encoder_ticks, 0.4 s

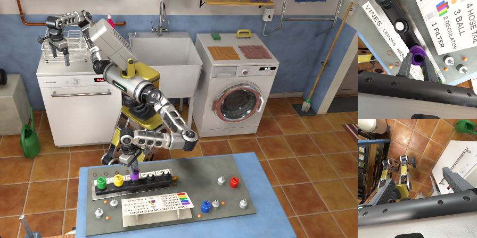R joints 19 133 17 111 -35 104 -152, 251 -316 418, 0 0 -100, 0 -100 0, 110. L joints 56 76 -49 121 -99 109 -37, 347 368 150, -4 17 -99, 98 22 0, 25. Torso joints 390. Base. Camera 991 1098 1316, -60 -46 -65, -66 75 8
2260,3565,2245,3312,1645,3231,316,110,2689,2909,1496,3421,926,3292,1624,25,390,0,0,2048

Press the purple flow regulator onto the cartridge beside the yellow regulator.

2260,3565,2245,3312,1645,3231,316,110,2661,2915,1481,3423,903,3255,1622,1,390,0,0,2048
